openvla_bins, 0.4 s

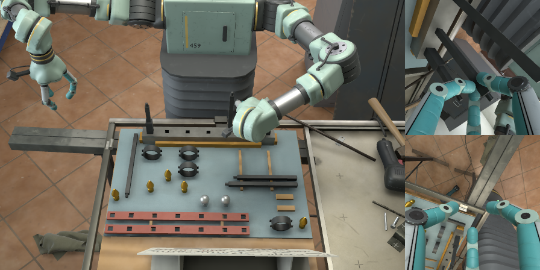R -413 -106 1307, 0 64 77, 14 -76 63, 46, tips 0 -31 147, 27 16 147, -26 15 147. L 154 -79 1358, 14 -22 96, -90 -43 3, 7, tips 0 16 144, -3 -5 140, -12 -3 145. Base. Camera 1186, 0 -64 -77

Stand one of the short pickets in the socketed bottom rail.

128 128 128 128 128 128 83 128 128 128 128 128 128 128 128 128 128 128 129 128 128 128 21 128 145 136 141 116 139 106 118 142 128 128 128
